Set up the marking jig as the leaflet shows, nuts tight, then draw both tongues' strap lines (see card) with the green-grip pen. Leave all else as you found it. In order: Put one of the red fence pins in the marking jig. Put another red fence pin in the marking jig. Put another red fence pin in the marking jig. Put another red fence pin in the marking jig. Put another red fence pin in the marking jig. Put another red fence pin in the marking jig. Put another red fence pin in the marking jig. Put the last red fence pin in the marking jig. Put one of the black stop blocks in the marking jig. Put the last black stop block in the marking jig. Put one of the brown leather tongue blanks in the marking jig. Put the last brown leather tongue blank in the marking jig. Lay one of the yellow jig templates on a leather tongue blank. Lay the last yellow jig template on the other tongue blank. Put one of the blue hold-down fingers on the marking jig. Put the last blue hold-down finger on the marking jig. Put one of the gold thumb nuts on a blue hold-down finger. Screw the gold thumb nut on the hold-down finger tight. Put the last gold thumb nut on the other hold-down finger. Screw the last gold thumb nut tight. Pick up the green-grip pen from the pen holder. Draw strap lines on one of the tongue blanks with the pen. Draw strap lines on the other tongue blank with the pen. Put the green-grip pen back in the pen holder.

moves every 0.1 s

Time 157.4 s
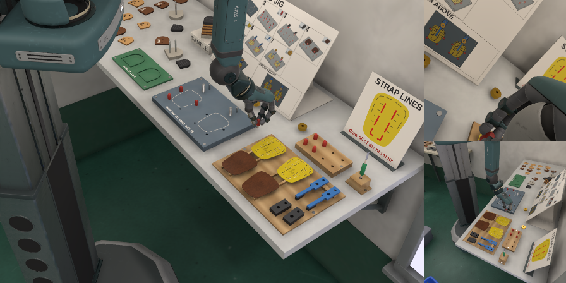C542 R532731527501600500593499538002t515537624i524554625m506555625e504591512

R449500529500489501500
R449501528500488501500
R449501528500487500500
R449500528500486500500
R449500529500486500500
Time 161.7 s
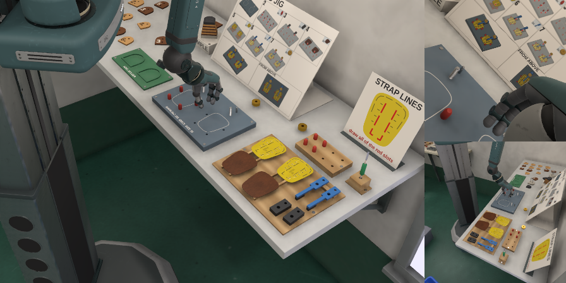C542 R500734549500600500577500564021t515529624i524565625m506565625e489594537

R551499479500513500500
R551499479500512500500
R551499478500511499500
R551499477500511499500
R550500478500510500500
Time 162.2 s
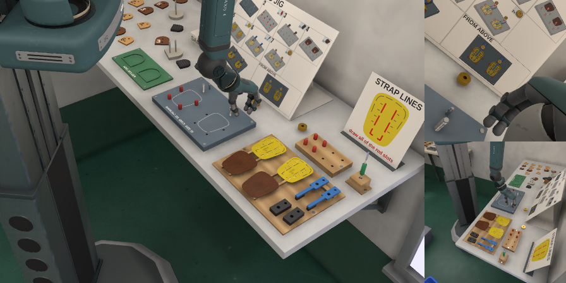C542 R525734539500600500588500547021t515529624i524565625m506565625e499593521

R550500478500509500500
R550499478500508500500
R550499478500508499500
R550499479500508499500
R550500479500507500500
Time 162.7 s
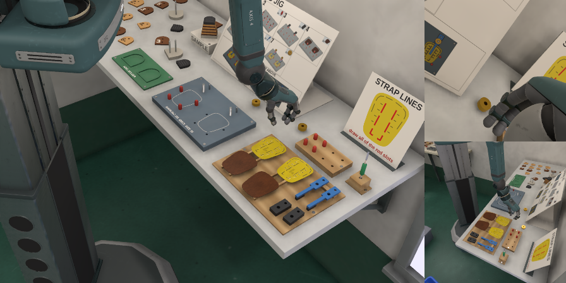C542 R554734528500600500595500531021t515529624i524565625m506565625e505596509

R550499479500507500500
R549499479500506499500
R549499479500506499500
R547501480500505500500
R535510485500504500500
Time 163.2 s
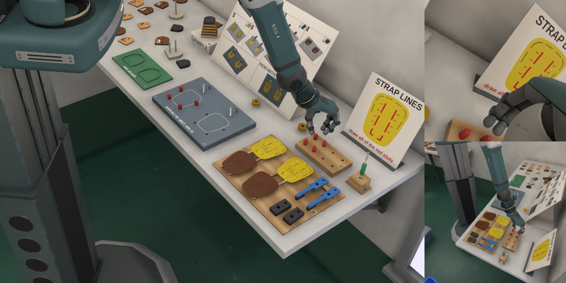C542 R579734518499600500598501521021t515529624i524565625m506565625e508605499

R520520491500502499500
R508521496
R502517498
R500509499
hold
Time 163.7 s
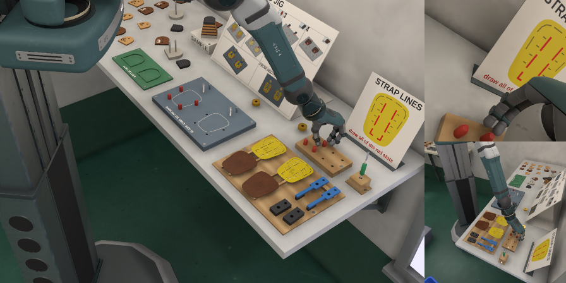C542 R583743516500600500598500520021t515529624i524565625m506565625e506618497

R500500500
hold
Rt500504500i500496500m500496500
hold
Ri500495500m500496500
Rt500503500i500495500m500496500
